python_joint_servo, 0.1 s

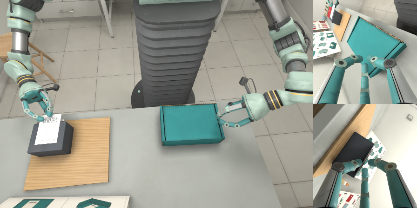R joints -31 69 -1 77 -9 55 37, 408 -527 90, 85 49 -21, 18 11 98, 17, tips 0 -16 146, 15 9 146, -14 8 146. L joints 38 38 -35 96 121 -94 32, 489 122 129, 0 -76 -65, -86 33 -38, 12, tips 0 14 147, 12 -7 146, -12 -7 147. Torso joints 433. Base. Camera 708 -139 697, -46 5 -89, 10 100 1
right.servo_j([-0.536, 1.199, -0.014, 1.338, -0.159, 0.954, 0.653])
right.gripper.move(0.017)
right.move_thumb(0.000, -0.016, 0.146)
right.move_index(0.015, 0.009, 0.146)
right.move_middle(-0.014, 0.008, 0.146)
left.servo_j([0.671, 0.664, -0.612, 1.671, 2.116, -1.637, 0.563])
left.gripper.move(0.012)
left.move_thumb(0.000, 0.014, 0.147)
left.move_index(0.012, -0.007, 0.146)
left.move_middle(-0.012, -0.007, 0.147)
torso.move(0.433)
base.move(0.000, 0.000, 0.000)

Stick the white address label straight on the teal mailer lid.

right.servo_j([-0.537, 1.199, -0.013, 1.339, -0.159, 0.954, 0.653])
right.gripper.move(0.010)
right.move_thumb(0.000, -0.012, 0.146)
right.move_index(0.011, 0.007, 0.146)
right.move_middle(-0.010, 0.006, 0.146)
left.move_index(0.012, -0.007, 0.147)
base.move(0.000, 0.000, -0.001)
